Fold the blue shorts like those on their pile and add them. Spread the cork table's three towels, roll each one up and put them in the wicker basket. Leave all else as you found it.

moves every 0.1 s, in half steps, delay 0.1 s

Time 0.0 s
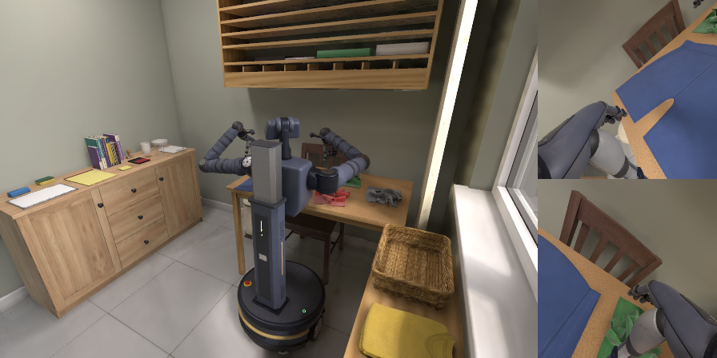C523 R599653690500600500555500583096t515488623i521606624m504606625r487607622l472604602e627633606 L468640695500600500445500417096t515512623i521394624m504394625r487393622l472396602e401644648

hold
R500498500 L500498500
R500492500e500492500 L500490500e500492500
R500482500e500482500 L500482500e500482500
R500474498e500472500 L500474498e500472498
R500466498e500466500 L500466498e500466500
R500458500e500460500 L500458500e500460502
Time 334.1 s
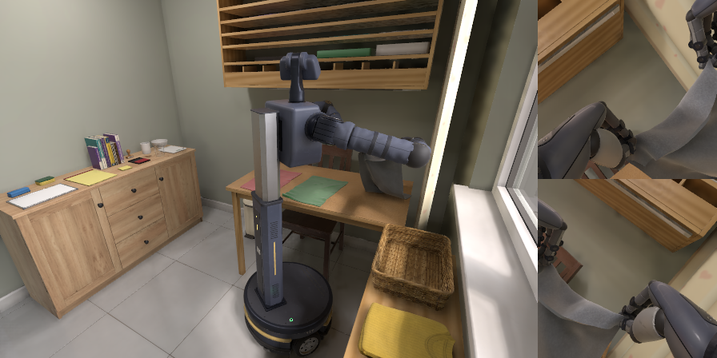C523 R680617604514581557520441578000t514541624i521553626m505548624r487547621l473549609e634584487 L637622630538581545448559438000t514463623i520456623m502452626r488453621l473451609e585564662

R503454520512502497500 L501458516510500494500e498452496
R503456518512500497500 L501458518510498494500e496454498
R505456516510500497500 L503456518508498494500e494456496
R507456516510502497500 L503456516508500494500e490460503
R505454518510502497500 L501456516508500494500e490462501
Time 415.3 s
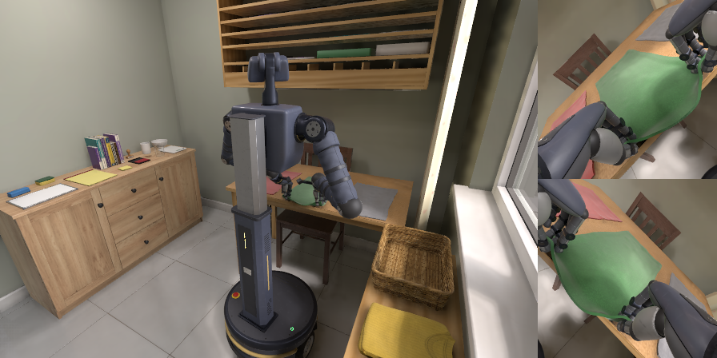C523 R565684588502600506529494595000t515537626i522552626m503550627r487547621l473549610e577635484 L525684612504600505432507427001t515466626i521449626m503451626r488453622l472451609e439628636

Ri498489496m501493497 Lt502479493
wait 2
Rt502520493
hold
R500496500496500502500 L498498500498500502500
R502488500490500504500 L498490502490500506500
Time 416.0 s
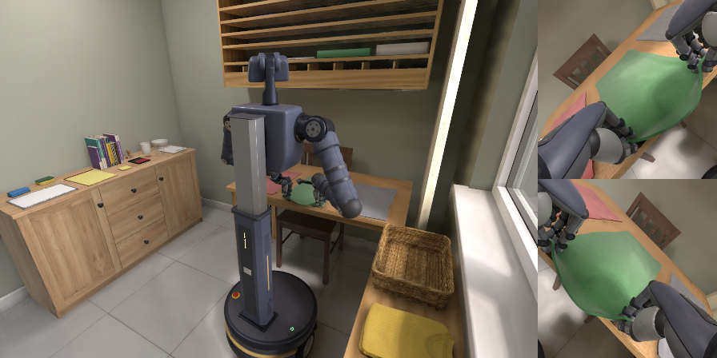C523 R565684588502600506529494595000t515537626i520551626m504550627r487547621l473549610e577635484 L525684612504600505432507427000t515465626i521449626m503451627r488453622l472451609e439628636

R506482502486500509500 L498482504484500509500
R508484508482500509500 L501482510482500509500
R511486511482500509500 L505484516483500511500i499509496
R511488513483500511500 L507488518483500511500
R513490515481500511500 L509490520483500511500
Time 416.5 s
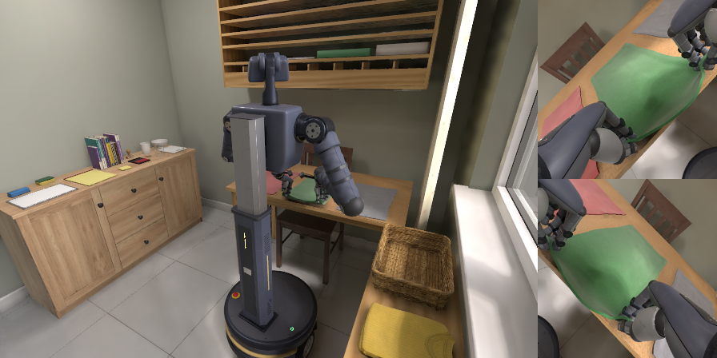C523 R567681589495600493529508595000t515537626i520551626m504549627r487547621l473549610e582636491 L525681613496600492432492427000t515465626i521449626m503451627r488453622l472451609e439625640

R513492519481500511500 L509492520483500511500
R513494521483500511500 L511494521483500511500
R513498519483500511500 L511498521481500511500
R513500519481500511500 L511502519481500511500e515482521
R513504519481500511500 L511504519483500511500
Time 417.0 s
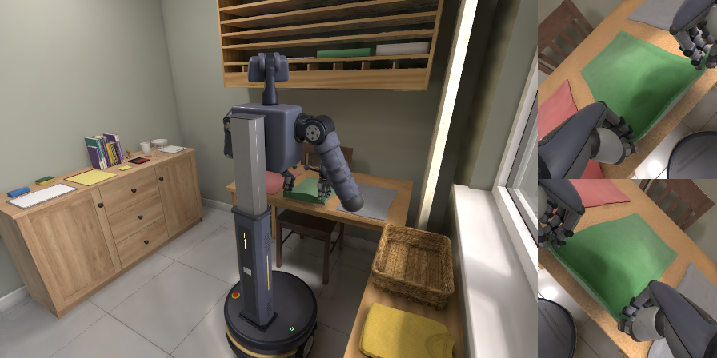C523 R570679593485596476528527592000t515537626i520551626m504549626r487547621l473549610e586638504 L527679618486596475434473430000t515465626i521449626m503451627r488453622l472451609e442621645

R511506519481500511500 L511506519483500511500
R511508517481500511500 L511508519481500511500
R511508517484500509500 L509508520482500509500
R506506510492500504500 L504506510490500504500
hold
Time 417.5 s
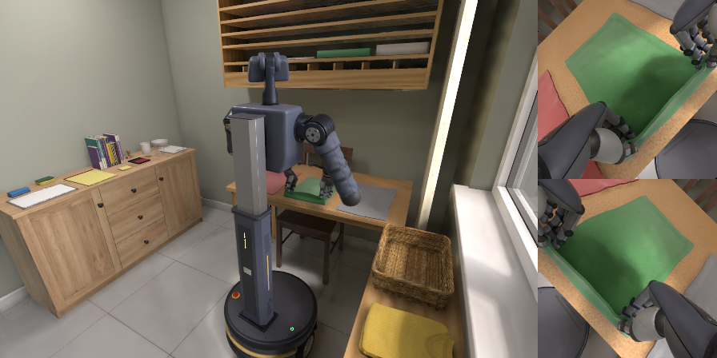C523 R572680598476588460524546586000t515537626i520551626m504549626r487547621l473549610e588639517 L529681623477588459437455437000t515465626i521449626m503451627r488453622l472451609e447618649

hold
hold
L500500500
hold
R502500500 L502500502
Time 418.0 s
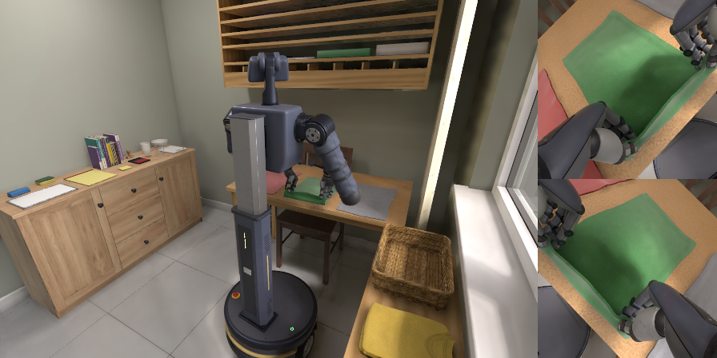C523 R572681598475588459524546585000t515537626i520551626m504549626r487547621l473549610e588639518 L530681623477588458437454437000t515465626i521449626m503451627r488453622l472451609e447618649

R502500500
hold
hold
R502502504498500500500 L502502506498500502500
R504504510496500502500 L504504510496500502500
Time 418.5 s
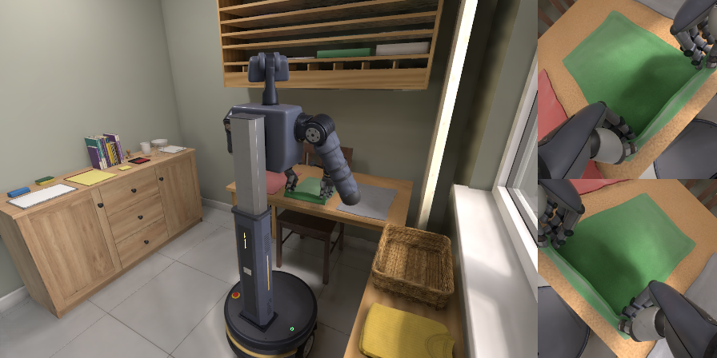C523 R573681598475588459524546585000t515537626i520551626m504549626r487547621l473549610e588639518 L530681623477588458437453437000t515465626i521449626m503451627r488453622l472451609e448618649

R506506510496500502500 L504504510496500502500
R506504508496500502500 L504504508496500502500
R502502506 L502502504
R500500502
hold
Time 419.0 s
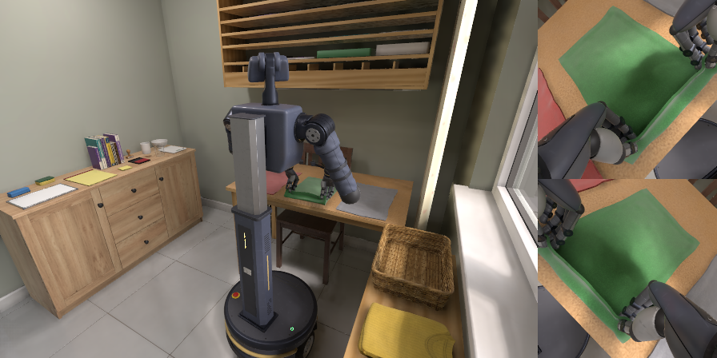C523 R574682600474586456523549584000t515537626i520551626m504549626r487547621l473549610e588639522 L531682625475586456438451439000t515465626i521449626m503451627r488453622l472451609e449618649

hold
R502502502504500498500t502519493 L502502504504500498500i499509497m501506497
R502502506506500496500t501511496i500497499m500502499r499507502l498505500 L504502506508500496500t501489496i500501499m501498498r499493501l498494501
R500500506508500496500t500494498i501512501m500513500r499517502l497519501 L504502504508500496500t500505499i500487501m500485500r499480502l498485501
R500500504510500496500t500483499i501523500m500523500r500528502l499523501 L504502502508500496500t500516499i500479500m500477499r499472501l499477501
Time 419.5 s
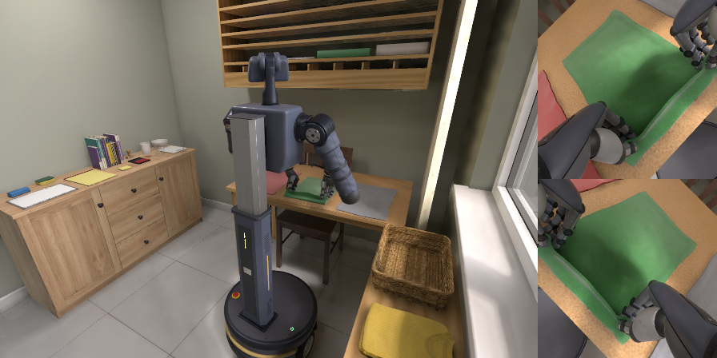C523 R574682601476588459524546585000t515537625i521551626m504551626r487551622l472552610e588639521 L532682626477588459437454437001t515464625i521447626m504449626r487449622l471447610e449618649

R500500504510500496500t500480500i500522500r500519500l501518500 L504500502508500496500t500519500i499481500m500482500r501481499l501479499
R500500504508500496500i500514499m500512499r501508498l501508499 L504498502510500494500t500513500i500487499m500488499r501491498
R502500504508500496500t500494500i500505499m500506499r501504498l501507499 L502498502510500494500m500494499r501497499l502493499
R500500504508500496500l501505499 L502500502508500496500m500496500
R500498504508500494500 L504500502508500496500i500499500
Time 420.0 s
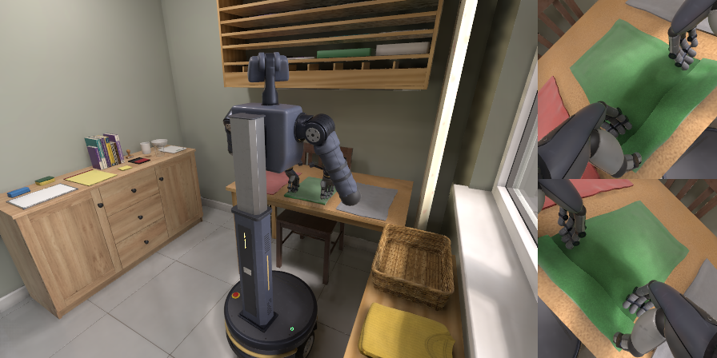C523 R575682603479592466526538589041t515518625i521575626m504574625r488574622l472576610e588639518 L533682627481592466435462434041t515481625i521425625m504426625r488425622l472423610e448619649

R500498504510500494500 L504498502508500496500
R500500504510500496500 L504498504508500496500
R500500504508500496500 L502498504510500496500
R500498504508500496500 L502498502510500496500
R500496504508500496500 L502498502508500494500
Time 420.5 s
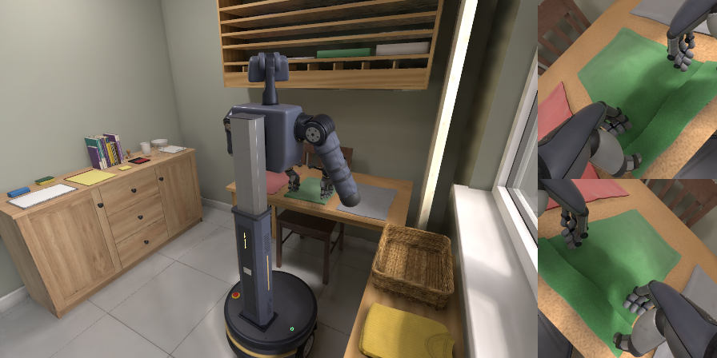C523 R575682604484595474527530591042t515518625i521575625m504575625r488576622l472578609e587639516 L534682628485595474434471431042t515482625i521425625m504424626r488425622l473422610e447620648

R500496502510500496500 L500498500508500494500
R500496498508500496500 L498498498508500496500
R500498498504500498500 L500498498
R500500500502500498500
hold
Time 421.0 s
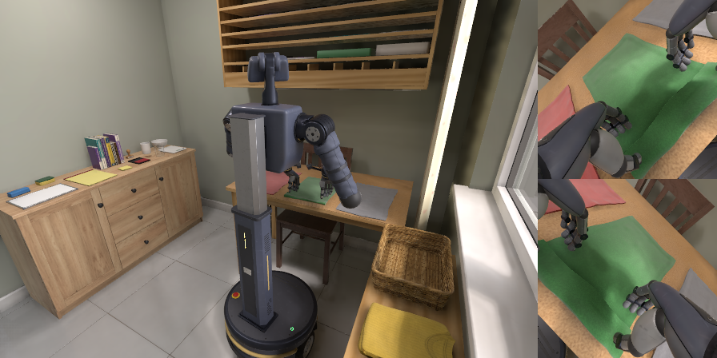C523 R575681605487597480528523593042t515518625i521575625m504575625r488576622l472578609e587639513 L534682628489597479433477430042t515482625i521425625m504424626r488425622l473422610e446620647

hold
R490498497506500498500t500497500i500504500m500504500r500503500l500504500 L502498492506500498500t500504500i500496500m500497500r500496500l500497500
R480496495510500496500t500492500i500508500m500509500r500508500l501505500 L503496482512500493500t500508500i500492500m500492500r500491500l500494500
R479498489512500493500t500493500 L497498476512500493500l500494500
R485500483512500491500l500504500 L491502478512500493500l500495500e494508492
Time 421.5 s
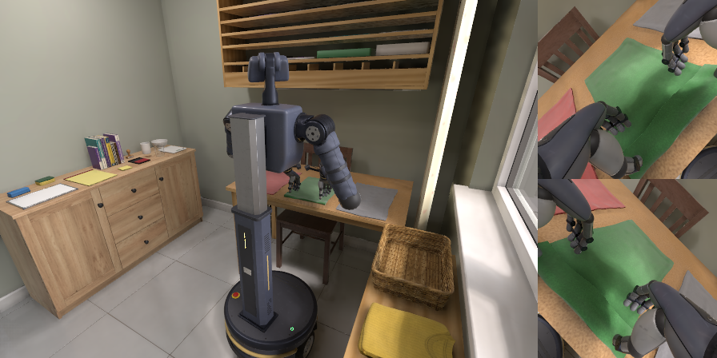C523 R572681604490598485529518594053t515513625i521581625m504581625r488581622l473582609e585640510 L535681626492598484432483428053t515487625i521419625m504419626r488419622l473417610e446622646

R487506481514500491500l499503500 L491506480514500491500
R489512485516500491500 L491512482516500491500
R491516486518500491500l500501500 L493516484518500491500
R493518488519500489500 L493518488519500489500
R496518492516500491500 L496518494516500491500
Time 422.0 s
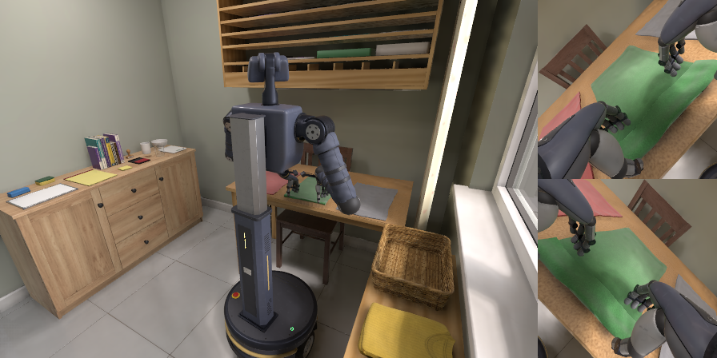C523 R570684600499600499530501596058t515510625i521583625m504584625r488584621l472586609e581640500 L533684622500600498432499427058t515490625i521417625m504417626r488416622l473414610e444625642

R496516496512500493500 L498516496512500493500
R498510500
Re504496498 L500504500
hold
hold
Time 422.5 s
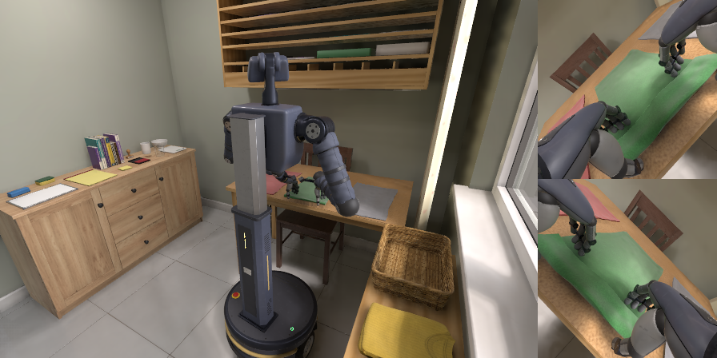C523 R569686600503600506530493595058t515510625i521583625m504584625r488584621l473586609e578639495 L533687622504600506432507427058t515490625i521417625m504417626r488416622l473414610e443627639

L500500498
hold
L500498498
hold
L500500498
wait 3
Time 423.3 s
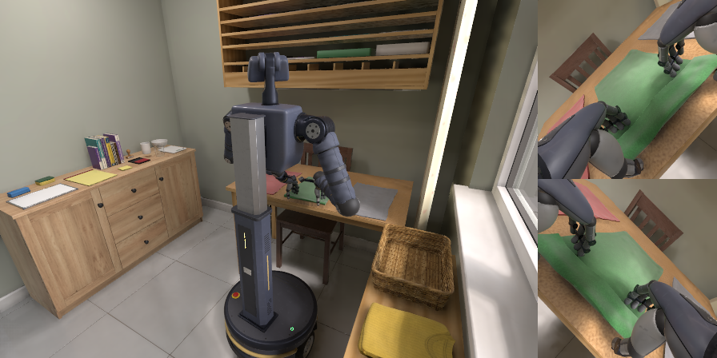C523 R569687600503600506530493595058t515510625i521583625m504584625r488584621l473586609e579639495 L533686621504600506432507427058t515490625i521417625m504417626r488416622l473414610e443628638

R502500502t500508500i500491500m500492500r500492500l500492500 L500500504t500491500i500508500m500509500r500508500l500507500
R504500504t500512500i500488500m500488500r500488500l500488500 L500500506t500487500i500512500m500512500r500512500l500510500
R506498504498500500500t500511500i500488500m500488500r500488500l500489500 L500498506498500500500t500488500i500512500m500512500r500512500l500509499
R506498504492500504500t500510500i500495500m500489500r500489500l500490500 L502496506492500504500t500493500m500504500r500508500l500507499
R504496506486500509500t500503500i500495500m500495500r500495500l500496500 L502496508486500509500t501489498i500506499m500504499r500507500l500508500
R504494506483500511500t500504500i500496500m500496500r500496500l500496500 L502496508483500511500t502478493i499512497m500507498r500506500l500508500
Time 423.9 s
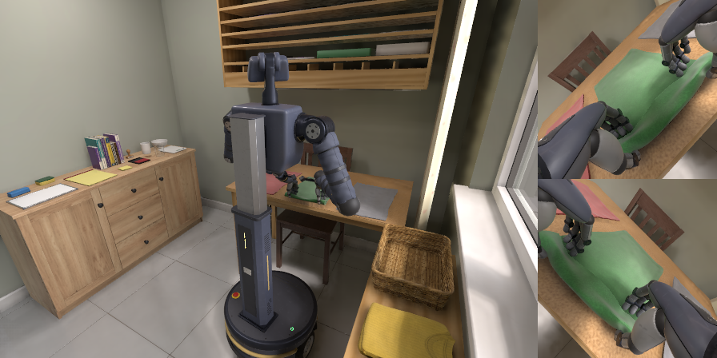C523 R570686601501600504530496595033t515522625i521570625m504570625r488570622l472572609e580639497 L533686622502600503432504427033t515477625i521430626m504429626r488429622l473425609e443627640

R506494508477500513500t500505499r500495500l500495500 L503496510477500513500t503470489i499516495m501511497r500505500l500507500
R506496508473500515500t501517496i499492498m500495499r500494500l500494500 L505494512473500515500t502478491i499513496r500504500l500505500e515480527
R506496510471500517500t502525491i499487496m501492497r500495500l500494500 L505494512471500517500t500491497i500507498m500505499r500505500l500504500e519478529
R508496510471500517500t502516495i500491497m501494498r500496500 L505496512471500517500t500497500i500505500l500504500e519480523
R508496510471500517500t500502500i500498500m500497500r500497500l500497500 L504498510471500517500t499501501i500503500m500500501r500504500l500503500e519484519
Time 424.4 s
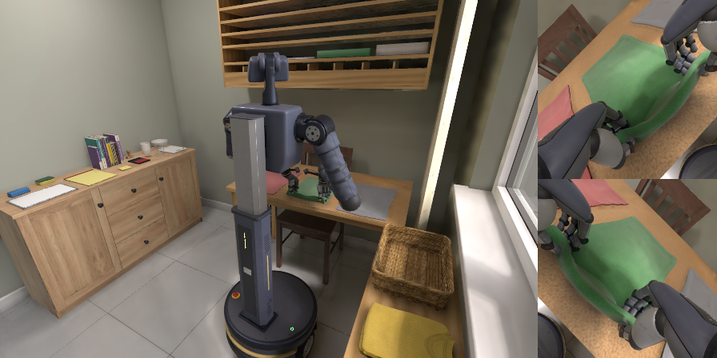C523 R571685602488598482529521593007t516540621i521560624m504562624r488562622l472564609e585640509 L533685624489598481433479429002t517457619i520440623m504439623r488437622l472436609e446622645

R504498508473500515500t500497502i500500501m500500501l500498500 L504498508473500515500t499503501i500503500m500500501r500503500l500503500e519486517
R502498504482498509500t499495502i500500501r500498500l500498500 L502496504482500509500t499504502i500502500m500500501r500503500l500503500
Rm500500501r500497500l500497500 Lt499505502i500500501m500500501
R500498500498500500500t500496502 Lt499505502
Rt500497501i500501500 L500500498500500500500r500502500l500501500
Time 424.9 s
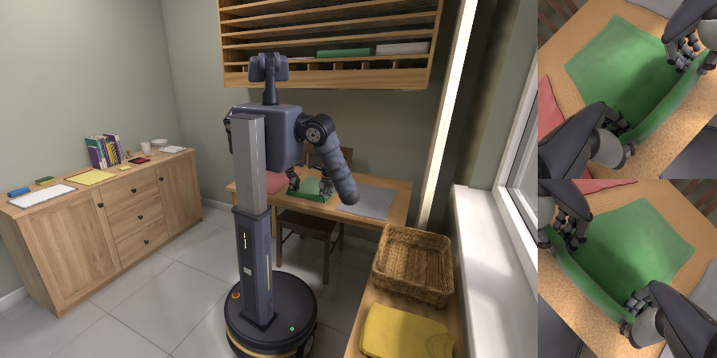C523 R572684603478591463525541588008t515537622i521560625m504560624r488558622l472560609e588639519 L534684625479591463436459435008t516463622i521441624m504439624r488442622l472441609e450619649

R500500500t500497501r500499500l500499500 Ll500501500
Rm500499500r500499500l500499500 Lt500502500
Ll500501500
Li500499500
R500500500496500502500t500499500 L500500500496500502500t500501501
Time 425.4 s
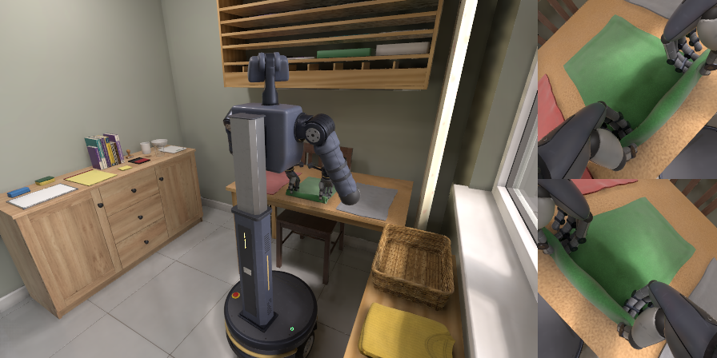C523 R572684603478590463525542587012t515534624i521561625m504559625r488556622l472558609e587639520 L534684625479591463436459435012t515467623i521440625m504439625r488444622l472442609e450619649

R500500502484500509500 L500500502485500511500t500501501
R502498506475500515500 L502498506475500515500
R504500510471500517500 L506500510471500515500
R507500512473500515500 L509500512473500515500
R507498512477500513500 L506500510477500515500
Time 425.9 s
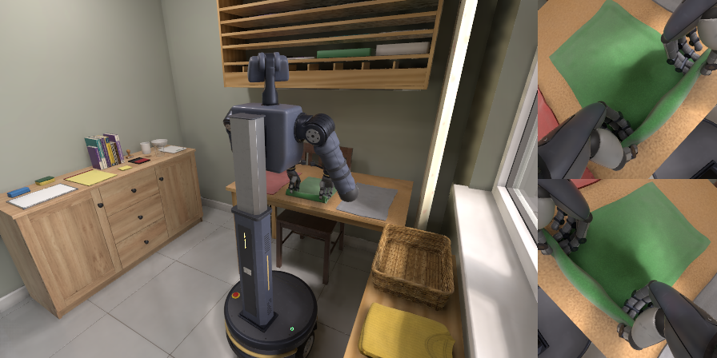C523 R572684603470581449520557580013t515533624i521561625m504559625r488556622l472558609e588639528 L534684625471581449441443443014t515468624i521439625m504439625r488444622l472442609e454619650

R504498510483500511500m500501500 L506498510483500511500
Ri500500501 L504500506490500504500
R502500502 L500500502
hold
Rt500499501
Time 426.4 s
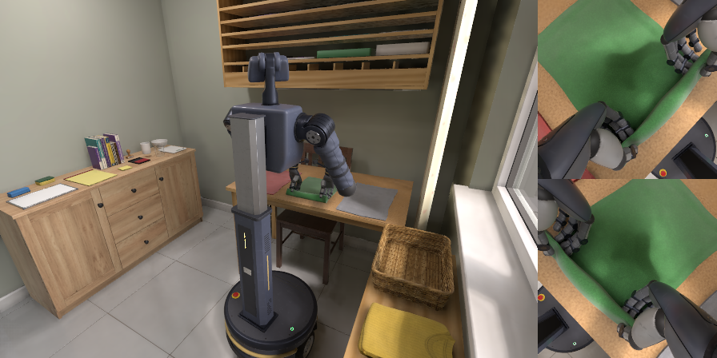C523 R573683605464571440515568571013t515533624i521561625m504560625r488556622l472558609e588637537 L535683627465571439446431452014t515468624i521439625m504440625r488444622l472442609e458618650

hold
Rl500499500
Rt500501500i500499500m500499501r500499500
L498500502
Rm500499500r500498500l500499500
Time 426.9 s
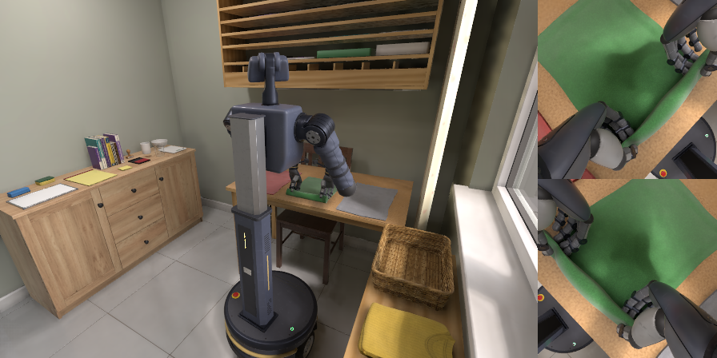C523 R573683605464571440515568572013t515532625i521561626m504560626r488555622l472557609e588637537 L535683627465571439446432451014t515468624i521439625m504440625r488444622l472442609e458618650

Rt500502500i500499500m500498500
Rl500499500
Rm500499500
Rt500501500i500498500m500499500r500499500l501498500
R500498500502500500500i500499500 L502500500502500498500
R502496504510500494500t500497500i500503500m500504500r499505500l499504500 L502498504512500493500t500503500i500497501m500496501r499495500l500495500
R506496508519500487500t500491500i500510500m500511500r499514500l499513500 L504494508521500489500t500508501i500492501m500491501r499489500l500491501
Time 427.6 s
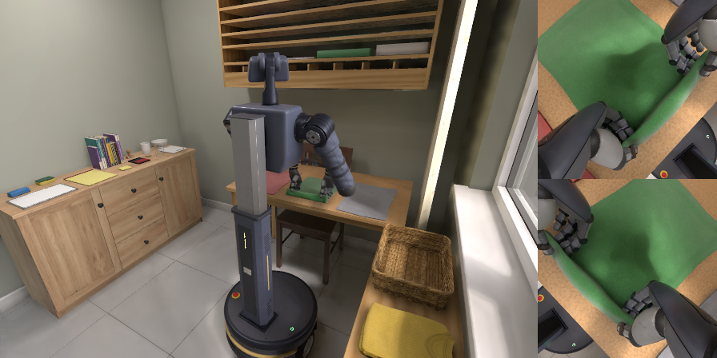C523 R573683605465572441516567573009t515534625i521559626m504557626r488553622l473554609e588637536 L535683627466573440445433450014t515468624i521439625m504440625r488444622l472442609e458618651

R506496510525500485500t500488500i500513500m500514500r500518500l499515500 L506494510525500485500t500510500i500489500m500489500r500485500l500488500
R505496512527500485500m500511500l501515500 L506496510525500485500m500492500l500491500
R505496514527500487500r501507500 L507498512525500485500r500493500l500492499
R507498514525500487500r500503500 L511500511525500485500l500495500
R509502514521500487500 L509500512521500487500
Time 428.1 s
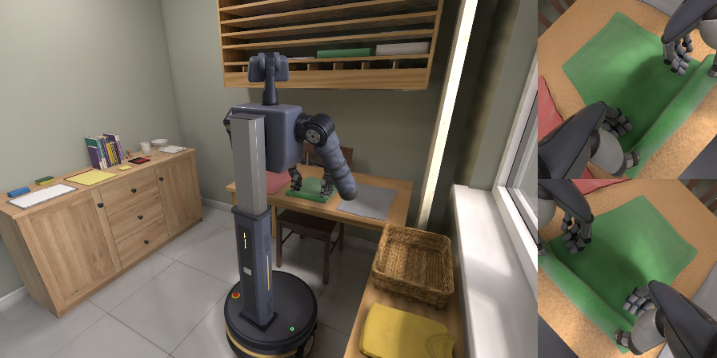C523 R575683609476588460524545586035t515522625i521572626m504572626r488572622l472574610e589638529 L537683631477588459437455437035t515478624i521428625m504428625r487428622l472427609e454618650

R507502512519500489500 L509502512519500489500
R505502512516500491500 L507502512516500491500
R504502510512500493500 L504502510512500493500
R504502506508500496500 L502500506508500496500
R502500502 L502500502
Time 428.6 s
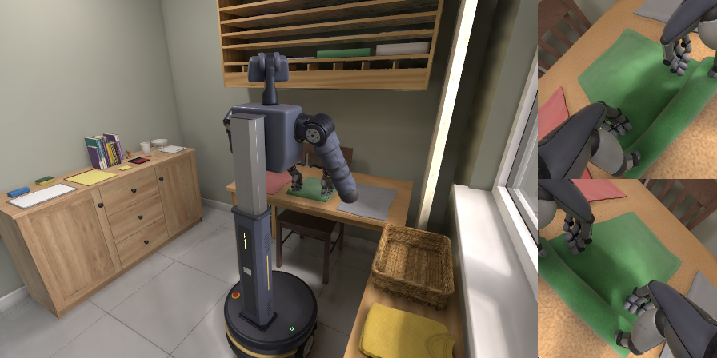C523 R578684613484595474527530592036t515522625i521572626m504573626r487573622l473575610e588639524 L539684635485595473434470431036t515478624i521428625m504428625r487427622l472426609e452619649

L500500500500500500500e502494506
hold
L500500500
hold
hold
R500488492510500494500 L494488496510500496500
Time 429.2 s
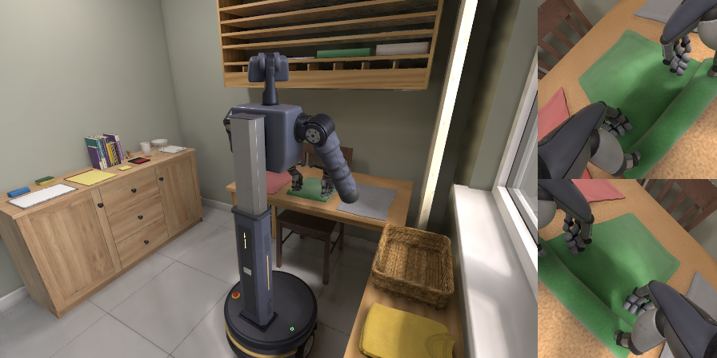C523 R578684613484595474527529592036t515522625i521572626m504573626r487573622l473575610e588639523 L540684635485595474434471431036t515478624i521428625m504428625r487427622l472426609e452618650

R499476484519500489500 L488476491521500489500
R489474475525500487500 L481474479525500485500
R480478465527500485500 L478478467527500485500
R476484459529500483500 L476484459529500483500
R476490457531500482500 L476490455531500482500
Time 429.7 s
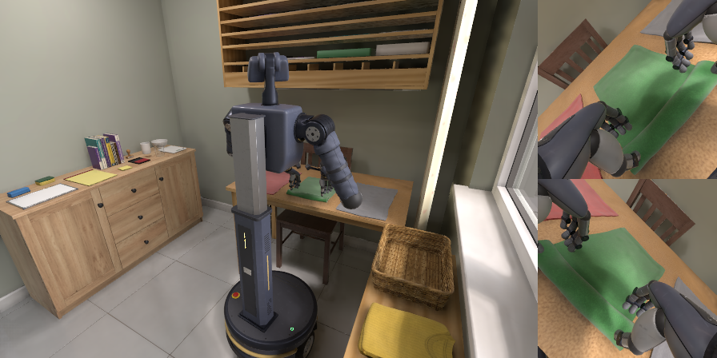C523 R576678607496600494529507595036t515522625i521572626m504573626r487573622l473575610e587639511 L536678630497600494432493427036t515478624i521428625m504428625r487427622l472426609e446620648

R474496455531500482500 L474498453531500482500
R472500453531500480500 L474502453531500482500e480526465
R474502455531500482500 L474504457531500482500
R478504461529500485500e450480422 L478504461529500483500
R482506469525500485500e451484438 L482504469525500485500
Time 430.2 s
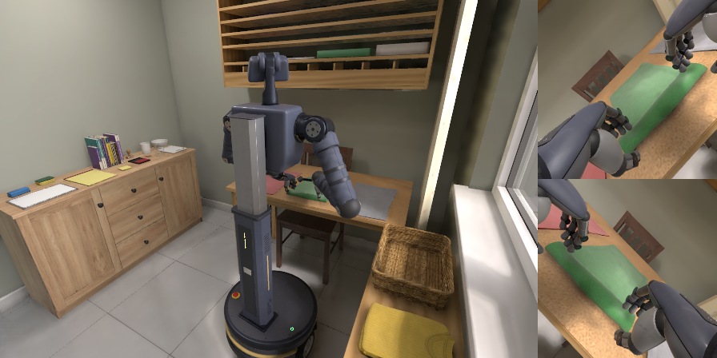C523 R569677596512596523528474593036t515522625i521572626m504573626r487573622l473575610e577636486 L529678620514596523433526430036t515478624i521428625m504428625r487427622l472426609e440627638

R485504477519500487500 L487502477519500489500
R491502488512500493500 L493502488512500493500
hold
hold
hold
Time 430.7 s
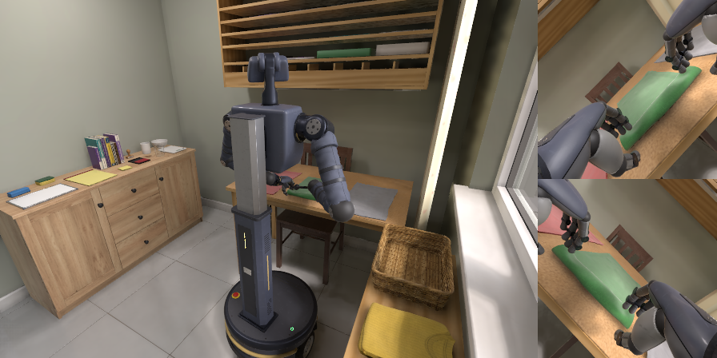C523 R567677593519592535525461589036t515522625i521572626m504573626r487573622l473575610e567633476 L527678616521592534436539434036t515478624i521428625m504428625r487427622l472426609e438631633

hold
Lt515495501i501489501m500495501r500499500
Lt540474493i502469498m500477503r500488501l499496499
Lt551454477i504446485m500444495r498461498l495482496
Lt535440461i505445474m500431479r496445487l491468490
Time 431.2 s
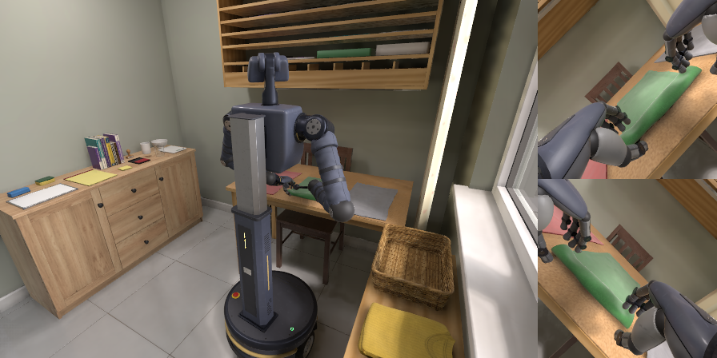C523 R567678593519592535525461589036t515522625i521572626m504573626r487573622l473575610e567633476 L527678616521592534436539434041t544465623i522406625m504412628r487419623l471423609e438631633

Lt501440455i503467480m500448475r496446476l491462481
Lt488462471i502486488r497468479l494472481
Lt491483486i501493493m500491491r499486488l497486488
Lt494494496i501495494r500495495l498493493
Lt496498499l499497497
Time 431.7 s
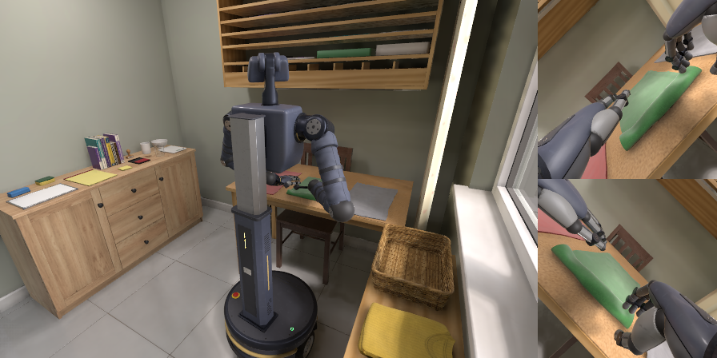C523 R567678593519592535525461589036t515522625i521572626m504573626r487573622l473575610e567633476 L527678616521592534436539434031t560398575i526358599m504347603r482357599l461380588e438631633

Rt515506500i501510500m500505501r500501500 Lt496498500
Rt540525493i502535496m499526503r499512501l499504499 Lr500499499
Rt550545477i504558482m500551497r498530500l495515498 Lr500500499
Rt535559461i504552477m500561484r496558485l491533489
Rt502560455i503535476m501546480r496555477l490536482
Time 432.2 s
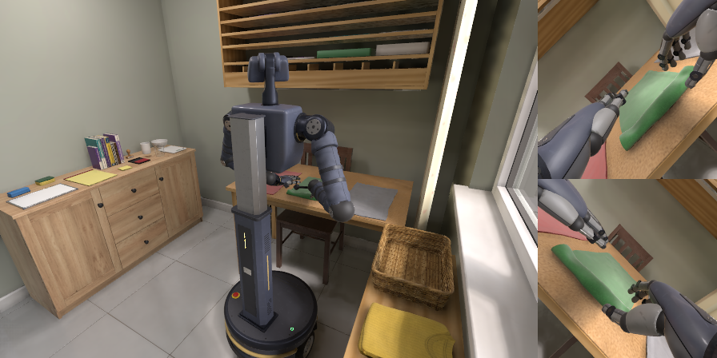C523 R567678593519592535525461589047t563554612i524620616m504612627r486595623l469585608e567633476 L527678616521592534436539434029t556396574i527357597m504346602r482355598l460377585e438631633

Rt486541469i502515486r497536478l493529480
Rt490518485i501506493m500511491r499514488
Rt493505498m500508492r500505495l499508493
R498506500i500501499m500507493 L500504498
R492530500502502498500m500504496 L503526490504500500500r500500501
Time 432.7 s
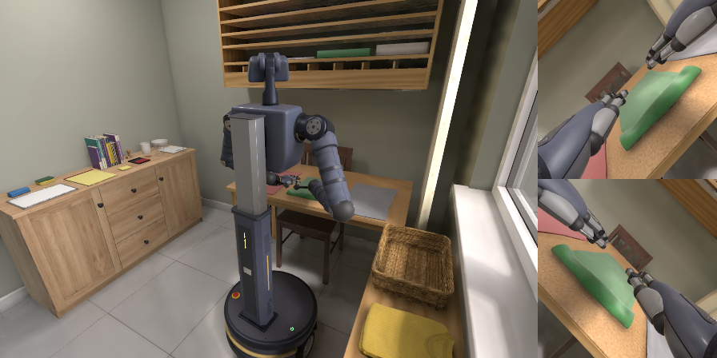C523 R567678593519592535525461589029t558603574i527643597m504651604r482644598l460622586e567633476 L527678616521592534436539434029t556396574i527357597m504346602r482355597l460377585e438631633

R486556499506502494500r500501499 L505552482506500498500
R486568497510500492500l500500499 L501566482510500496500e517522473
R492566494514500491500 L497564488514500493500r500501500e517518475
R496556494510500494500l500500499e414504508 L498554494512500493500r500499499e513514477
R496546496504500498500 L500544498506500496500r500500499
